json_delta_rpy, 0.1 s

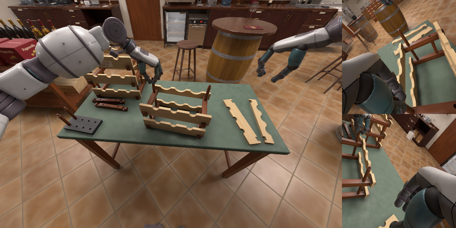R 667 -355 335, 0 0 -100, 77 64 0, 31, tips 21 32 153, 29 83 154, 5 84 155. L 736 151 233, 3 -2 -100, -20 98 -3, 4, tips 21 -44 153, 30 -64 154, 5 -73 155. Base. Head 5 50. Camera 211 6 593, 64 5 -77, 8 -100 0

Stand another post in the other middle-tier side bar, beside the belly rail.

{"left": {"grip": 0.05, "thumb": {"thumb_x": 0.0, "thumb_y": 0.9, "thumb_z": -0.7}}}
